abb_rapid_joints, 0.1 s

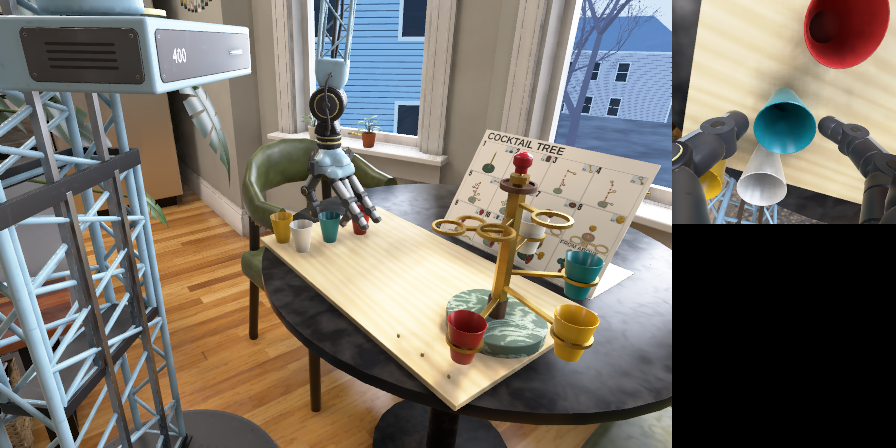R joints -55 61 6 122 57 -6 31, 308 441 85, 0 -2 -100, 87 -50 0, 66, tips 0 -46 176, 30 122 159, 0 43 178, -30 125 157. Torso joints 737. Base. Camera 451 -564 513, -11 91 -41, 99 12 -1
MoveAbsJ [-55.5,61.2,5.7,121.7,57.3,-6.3,30.9], vmax, fine, tool0;
g_MoveTo 66.0;
Set_thumb [0.0,-45.9,175.6];
Set_index [30.3,122.0,159.5];
Set_middle [0.0,43.4,178.0];
Set_ring [-30.3,125.0,156.7];
Set_torso [737.3];
Set_base [0.0,0.0,0.0];

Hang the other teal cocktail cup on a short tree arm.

MoveAbsJ [-54.6,61.4,6.7,121.5,56.8,-7.1,31.0], vmax, fine, tool0;
g_MoveTo 67.0;
Set_thumb [0.0,-46.0,175.6];
Set_index [30.3,125.8,155.6];
Set_middle [0.0,43.8,178.1];
Set_ring [-30.3,124.8,156.9];
Set_base [0.0,-0.1,0.0];
